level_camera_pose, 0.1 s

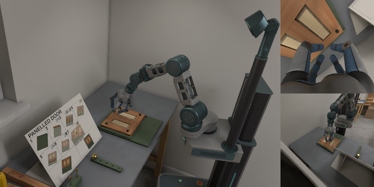R -61 938 1369, -43 90 8, -84 -42 35, 34, tips 0 -27 158, 27 0 158, 0 27 158, -27 0 158. Base. Camera 1850, 5 51 86, 100 -10 0
R485735592457590508416458535034t500500500i500500500m500500500r500500500 B500500500

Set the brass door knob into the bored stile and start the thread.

R483733583450586507414450510035
